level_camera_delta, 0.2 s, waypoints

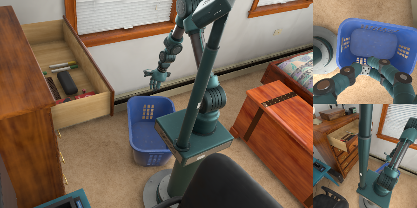R 143 1193 1407, -20 98 -2, -28 -4 96, 9, tips 0 -14 144, 35 102 130, 12 11 147, -12 14 146, -35 102 130. Camera 1914, 9 68 72, 99 -13 0

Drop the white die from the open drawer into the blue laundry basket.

R511557525502512498491t500503499i500500500m500500500r500495498l500500500
